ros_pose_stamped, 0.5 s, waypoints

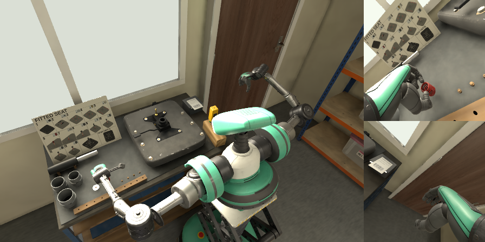R 497 -418 1052, 2 -14 -99, 99 -13 4, 55, tips 15 12 125, 21 82 126, 4 82 126, -13 83 122, -28 85 109. L 465 560 820, 4 1 -100, -100 -1 -4, 14, tips 18 -26 106, 17 -66 108, 7 -44 67, -10 -41 60, -21 -40 54. Base. Camera -296 558 1914, 60 -38 -71, -52 -85 2
right_pose: {position: {x: 0.4970, y: -0.4175, z: 1.0516}, orientation: {x: 0.752, y: 0.655, z: -0.038, w: 0.060}}
right_gripper: {position: 0.0553}
right_thumb: {thumb_x: 0.0149, thumb_y: 0.0119, thumb_z: 0.1246}
right_index: {index_x: 0.0209, index_y: 0.0823, index_z: 0.1256}
right_middle: {middle_x: 0.0038, middle_y: 0.0821, middle_z: 0.1257}
right_ring: {ring_x: -0.0125, ring_y: 0.0826, ring_z: 0.1216}
right_little: {little_x: -0.0277, little_y: 0.0847, little_z: 0.1094}
left_pose: {position: {x: 0.4655, y: 0.5605, z: 0.8195}, orientation: {x: -0.709, y: 0.705, z: -0.010, w: 0.018}}
left_gripper: {position: 0.0139}
left_thumb: {thumb_x: 0.0175, thumb_y: -0.0263, thumb_z: 0.1063}
left_index: {index_x: 0.0173, index_y: -0.0663, index_z: 0.1078}
left_middle: {middle_x: 0.0066, middle_y: -0.0441, middle_z: 0.0672}
left_ring: {ring_x: -0.0102, ring_y: -0.0408, ring_z: 0.0598}
left_little: {little_x: -0.0210, little_y: -0.0400, little_z: 0.0541}
base: {forward: 0.0000, left: 0.0000, turn_left: 0.000}

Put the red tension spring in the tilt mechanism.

right_pose: {position: {x: 0.4968, y: -0.4180, z: 1.0516}, orientation: {x: 0.752, y: 0.655, z: -0.037, w: 0.060}}
right_gripper: {position: 0.0556}
right_thumb: {thumb_x: 0.0150, thumb_y: 0.0117, thumb_z: 0.1246}
right_index: {index_x: 0.0208, index_y: 0.0825, index_z: 0.1256}
right_middle: {middle_x: 0.0038, middle_y: 0.0823, middle_z: 0.1257}
right_ring: {ring_x: -0.0125, ring_y: 0.0828, ring_z: 0.1216}
right_little: {little_x: -0.0276, little_y: 0.0847, little_z: 0.1094}
left_pose: {position: {x: 0.5198, y: 0.4666, z: 0.9157}, orientation: {x: -0.694, y: 0.719, z: -0.014, w: 0.016}}
left_gripper: {position: 0.0111}
left_thumb: {thumb_x: 0.0173, thumb_y: -0.0275, thumb_z: 0.1055}
left_index: {index_x: 0.0183, index_y: -0.0624, index_z: 0.1068}
left_middle: {middle_x: 0.0066, middle_y: -0.0442, middle_z: 0.0673}
left_ring: {ring_x: -0.0105, ring_y: -0.0411, ring_z: 0.0598}
left_little: {little_x: -0.0205, little_y: -0.0400, little_z: 0.0541}
